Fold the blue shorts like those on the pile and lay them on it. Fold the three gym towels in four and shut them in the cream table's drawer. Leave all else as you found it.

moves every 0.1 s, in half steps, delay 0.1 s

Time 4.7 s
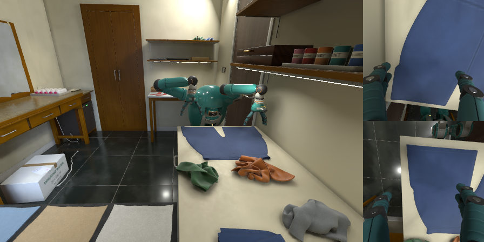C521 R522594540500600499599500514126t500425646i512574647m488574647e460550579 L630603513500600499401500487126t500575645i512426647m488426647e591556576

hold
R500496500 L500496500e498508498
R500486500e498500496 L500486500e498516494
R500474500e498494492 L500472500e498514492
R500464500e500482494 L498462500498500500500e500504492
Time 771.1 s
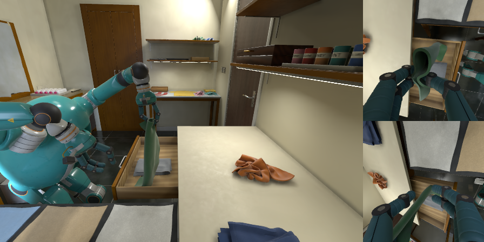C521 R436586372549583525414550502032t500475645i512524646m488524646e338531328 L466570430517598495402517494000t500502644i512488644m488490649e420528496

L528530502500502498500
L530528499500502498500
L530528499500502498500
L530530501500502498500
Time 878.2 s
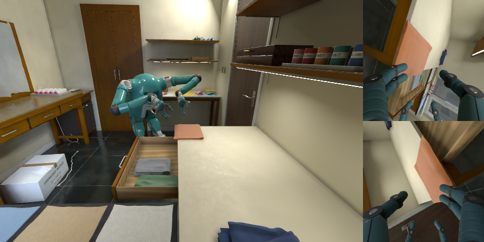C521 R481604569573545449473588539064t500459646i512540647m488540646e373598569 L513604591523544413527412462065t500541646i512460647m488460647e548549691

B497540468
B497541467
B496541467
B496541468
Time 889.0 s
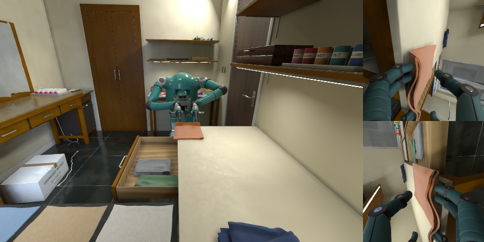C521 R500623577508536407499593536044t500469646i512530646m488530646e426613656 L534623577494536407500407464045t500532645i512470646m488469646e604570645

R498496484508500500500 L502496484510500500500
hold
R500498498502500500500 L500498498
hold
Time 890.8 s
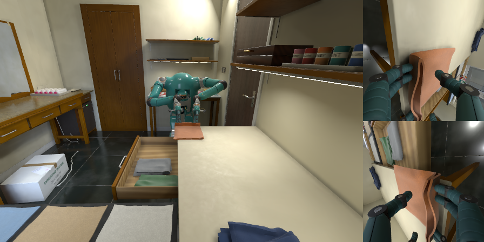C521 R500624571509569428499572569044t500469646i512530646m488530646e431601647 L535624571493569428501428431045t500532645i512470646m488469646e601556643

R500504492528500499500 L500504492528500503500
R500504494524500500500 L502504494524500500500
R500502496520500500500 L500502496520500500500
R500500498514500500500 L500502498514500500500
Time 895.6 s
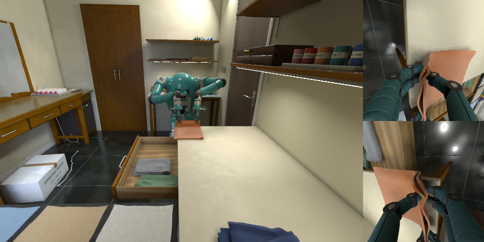C521 R500622573510588453499547588000t500490646i512509647m488507648e436594642 L535622573492588453501453412000t500507646i512492647m488492647e598551643

R500458492500498498500 L502458492
R500458492 L502460492e500476504
R500458492 L500458492e498474504
R498458492 L500458492
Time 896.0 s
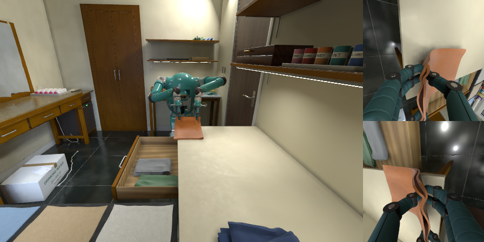C521 R500613571511588453498547588000t500490646i512509647m488507648e437589640 L535614572492588453502453412000t500507646i512492647m488492647e598547643

R498454488 L500454488
R500454486498500498500 L500454486
R500450484498498496500 L498450484500502502500
R498450484 L498452484498502502500
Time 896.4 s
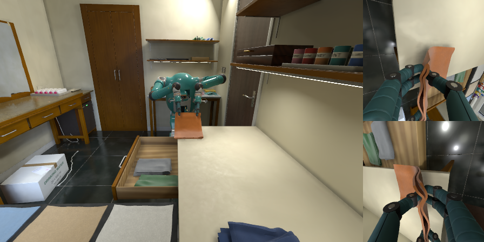C521 R500604569512588453499547588000t500490646i512509647m488507648e438583638 L535604569491588453502453412000t500507646i512492647m488492647e598543644

R498450484498498498500 L500450484
R498452486 L500452484498500500500
R496452484498500498500 L498452482
R498454482 L496454482498500500500e484480498
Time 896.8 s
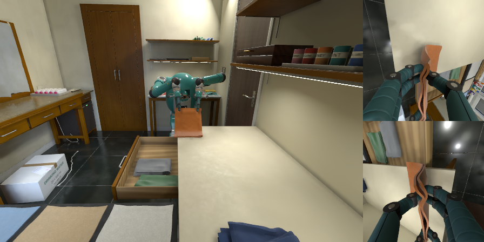C521 R500594566514587453498548588000t500490646i512509647m488507648e440576636 L535594566490587452501452412000t500507646i512492647m488492647e596540644

R498454480e508478500 L498454482e482478500
R498454480498500500500e516470494 L498454480498500500500
R496458480498500500500 L498458480
R498448480 L496450480496500500500
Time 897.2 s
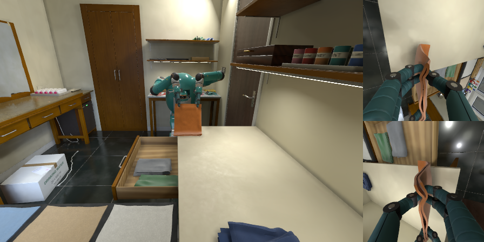C521 R499584562515587452498549587000t500490646i512509647m488507648e443570635 L534584562490587451501451413000t500507646i512492647m488492647e592536644

R496460486 L498460486
R496462488 L496462488
R496464488 L496464488
R496464488 L496464488
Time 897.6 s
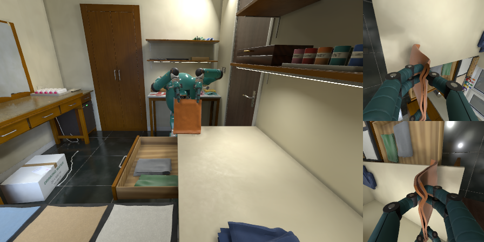C521 R498574558515586451498550587000t500490646i512508647m488507648e446562634 L533574559490586450501450414000t500507646i512492647m488492647e588533643

R496464488498502500500 L496464488
R496466490 L498466488
R498480494 L498480494
R500492498 L500494498
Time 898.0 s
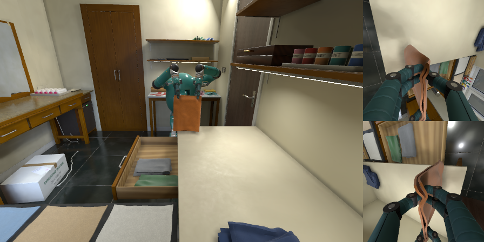C521 R498566556515586451499550587000t500490646i512508647m488507648e449555634 L532566556490586450501450413000t500507646i512492647m488492647e584531643

hold
hold
hold
hold
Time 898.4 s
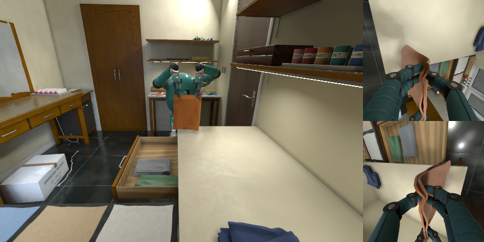C521 R498565555515586451499550587000t500490646i512508647m488507648e449554635 L532565556490586450501450414000t500507646i512492647m488492647e583531643

hold
L500500500
hold
hold
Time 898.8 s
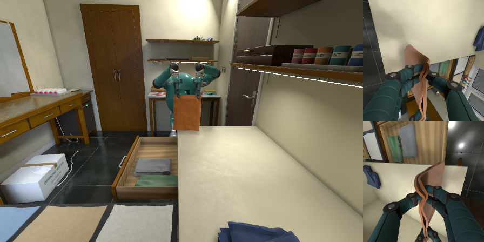C521 R498565555515586450499550586000t500490646i512508647m488507648e449554635 L532565556490586450501450414000t500507646i512492647m488492647e583531643

hold
hold
hold
hold
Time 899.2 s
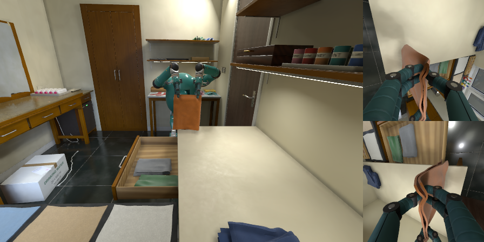C521 R498565555515586450499550586000t500490646i512508647m488507648e449554635 L532565556490586450501450414000t500507646i512492647m488492647e583531643

hold
hold
hold
hold
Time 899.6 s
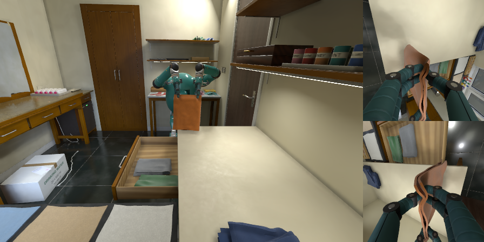C521 R498565555515586450499550587000t500490646i512508647m488507648e449554635 L532565556490586450501450414000t500507646i512492647m488492647e583531643

hold
hold
hold
hold
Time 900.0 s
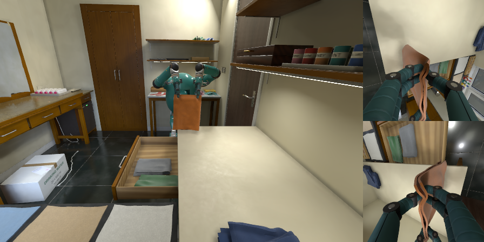C521 R498565555515586450499550586000t500490646i512508647m488507648e449554635 L532565556490586450501450414000t500507646i512492647m488492647e583531643

hold
hold
hold
hold
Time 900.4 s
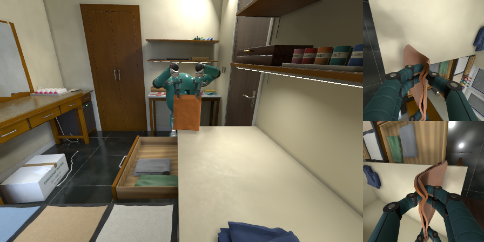C521 R498565555515586450499550586000t500490646i512508647m488507648e449554635 L532565556490586450501450414000t500507646i512492647m488492647e583531643

hold
hold
hold
hold
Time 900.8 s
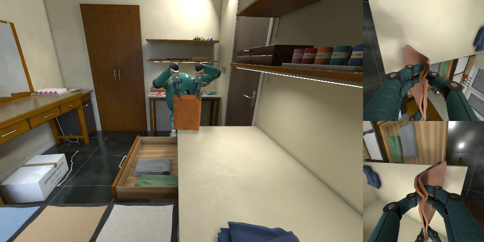C521 R498565555515586450499550586000t500490646i512508647m488507648e449554635 L532565556490586450501450414000t500507646i512492647m488492647e583531643

hold
hold
hold
hold
hold
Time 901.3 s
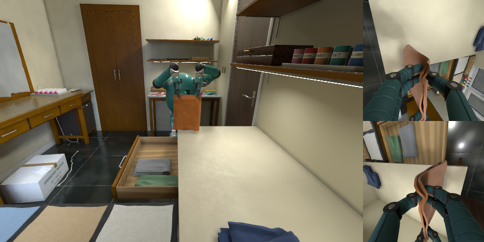C521 R498565555515586450499550586000t500490646i512508647m488507648e449554635 L532565556490586450501450414000t500507646i512492647m488492647e583531643

R500500502 L500500504 B501500500
R500500506 L500500508 B503500500
R500500510 L500500510 B505500500
R500502512 L500500512 B507500500
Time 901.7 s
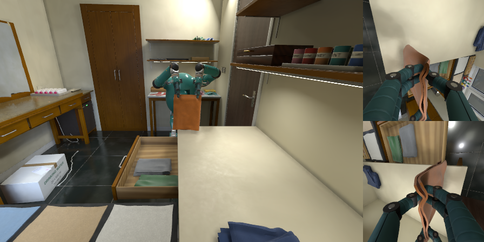C521 R498565556515586450499550586000t500490646i512508647m488507648e449555634 L532565556490586450501450414000t500507646i512492647m488492647e584531643

R498502516 L500500514 B508499500
R498500520 L500500518 B510499500
R500498522 L500500522 B511500501
R500500524 L502500524502500500500e516486510 B512500501
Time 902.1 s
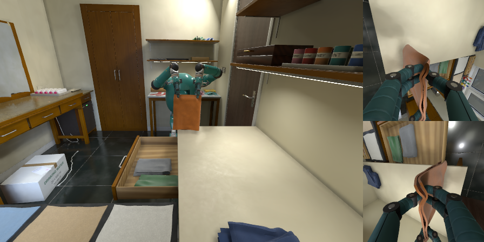C521 R497565556515585450499550586000t500490646i512508647m488507648e446557630 L532565556490586450501449414000t500507646i512492647m488492647e587530640

R502500526 L504500526 B513500500
R499500528 L499498528 B514500500
R497502530502500500500 L497500530 B515499500
R499500530 L499500530 B516499500
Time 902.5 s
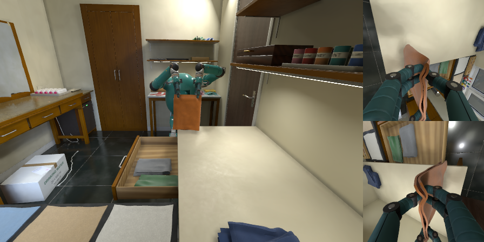C521 R498565556515585450499551586000t500490646i512508647m488507648e443559625 L532565556490586450501450413000t500507646i512492647m488492647e591528637

R499500532 L499500532 B516499501
R499500532 L501500532 B516500501
R501500532 L501500532 B516500500
R501500532 L499500532 B516500500
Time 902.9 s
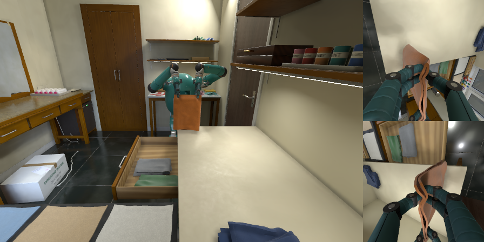C521 R498565555515586451499550587000t500490646i512508647m488507648e441562618 L533565556491586450501450413000t500507646i512492647m488492647e595526632

R499500532 L499500532 B516499500
R499500530 L499498530 B515499501
R499500530 L499498530 B515499501
R499500530 L499500528 B514500500
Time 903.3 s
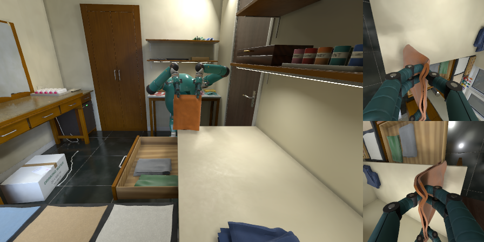C521 R498565555515586451499550587000t500490646i512508647m488507648e438564611 L532565556491586450501450413000t500507646i512492647m488492647e599526628

R499500526 L499500524e512490512 B513500500
R499500522 L499500522 B511500500
R500498520 L500498522 B510500500
R500498518 L500500520 B509500500
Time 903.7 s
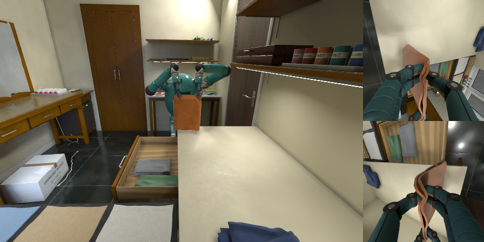C521 R498565555515586451499550587000t500490646i512508647m488507648e437565606 L533565556491586450501450413000t500507646i512492647m488492647e602524624

R500500514 L500500514 B508499500
R500500512 L500500512 B506499500
R500500510 L500498508 B504500500
R500498506 L500498506
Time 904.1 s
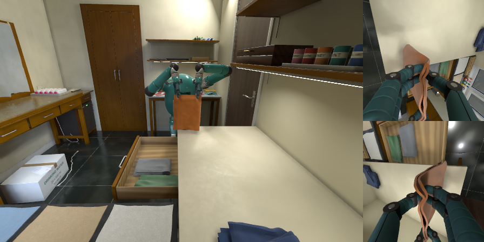C521 R498565555515586451499550587000t500490646i512508647m488507647e436566602 L532565556491586450501450413000t500507646i512492647m488492647e603524622

hold
hold
L500500500
hold
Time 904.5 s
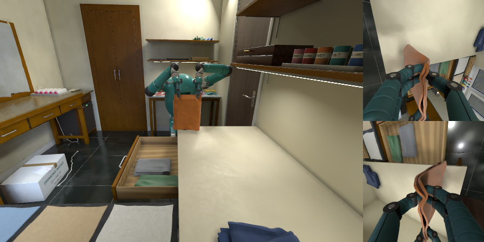C521 R498565556515586451499550587000t500490646i512508647m488507647e437566602 L532565556491586450502450413000t500507646i512492647m488492647e603523621

hold
hold
hold
hold
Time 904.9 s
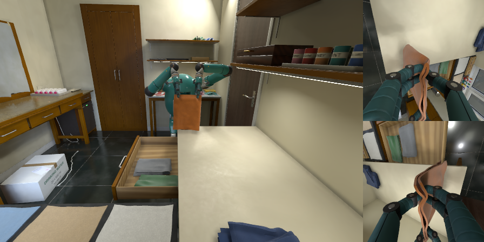C521 R498565555515586451499550587000t500490646i512508647m488507647e437566602 L533565556491586450501450413000t500507646i512492647m488492647e603524621

B503497500
B508492500
B514487500
B519482500
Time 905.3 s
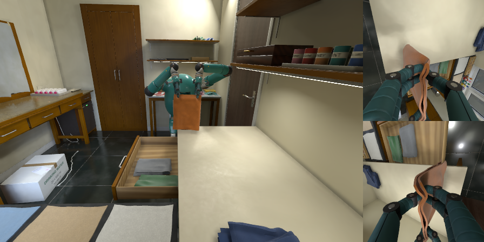C521 R497565555515586451498550587000t500490646i512508647m488507647e435566600 L532565555490586450502450413000t500507646i512492647m488492647e602524620

B524478500
B528474500
B531471500
B534468500
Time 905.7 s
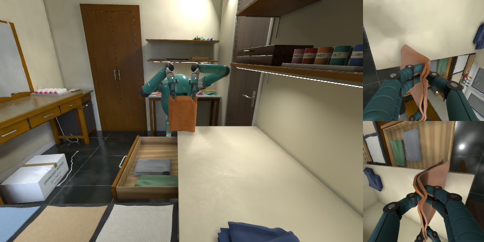C521 R489565546515586451499550587000t500490646i512508647m488507647e426566590 L524565546491586450501450413000t500507646i512492647m488492647e593524610

B536466500
B538464500
B539463500
B539464500
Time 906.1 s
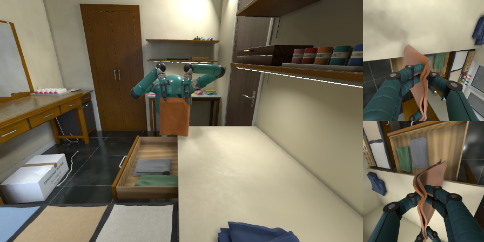C521 R473565528515586451499550587000t500490646i512508647m488507647e412566574 L508565529491586450501450413000t500507646i512492647m488492647e578524594

B538464500
B536466500
B534468500
B531471500
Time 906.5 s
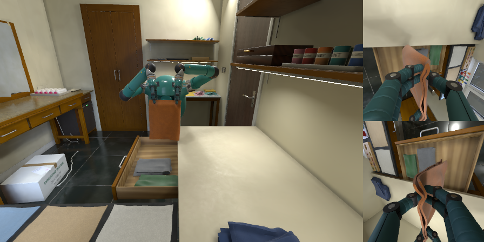C521 R457565511515586451499550587000t500490646i512508647m488507647e396566557 L492565511491586450501450413000t500507646i512492647m488492647e562524577

B528474500
B524478500
B519482500
B514487500
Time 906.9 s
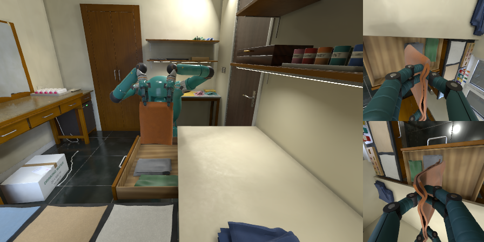C521 R445565498515586451499550587000t500490646i512508647m488507647e385566545 L480565499491586450501450413000t500507646i512492647m488492647e551524564

B508492500
hold
hold
hold
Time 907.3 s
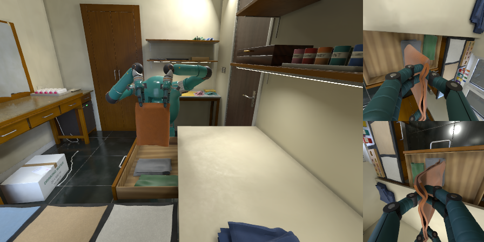C521 R442565494515586451499550587000t500490646i512508647m488507648e381566541 L476565494491586451501450413000t500507646i512492647m488492647e547524560

hold
hold
hold
hold
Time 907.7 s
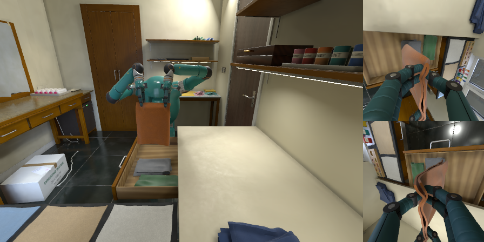C521 R442565494515586451499550587000t500490646i512508647m488507648e381566541 L477565495491586450501450413000t500507646i512492647m488492647e547524560

hold
hold
hold
hold
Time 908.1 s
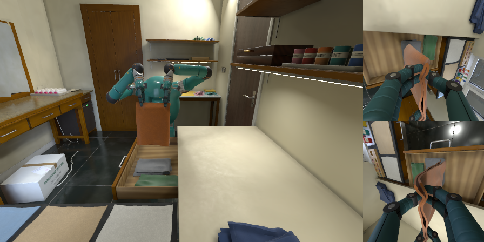C521 R442565494515586451499550587000t500490646i512508647m488507648e381566541 L477565495491586450501450413000t500507646i512492647m488492647e547524560

hold
hold
hold
hold
